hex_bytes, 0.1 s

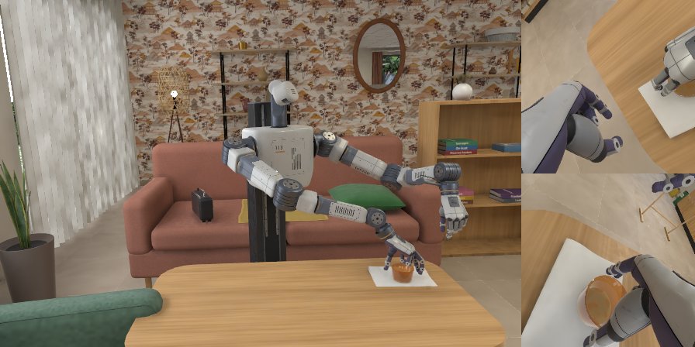R 500 636 1330, 0 100 0, 96 0 -27, 96, tips 15 -11 123, 24 102 126, 7 106 126, -10 41 60, -22 40 54. L 657 508 1346, 1 97 26, 2 -26 97, 17, tips 15 -24 124, 15 -69 125, 6 -44 74, -10 -40 66, -21 -39 60. Base. Camera 676, -1 19 98, 100 3 0

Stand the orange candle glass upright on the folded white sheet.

80480176D800800800000800800800800800800800800800800800800803805813800800800800800800D1A800800800800800800800800800800800800800800800800800800
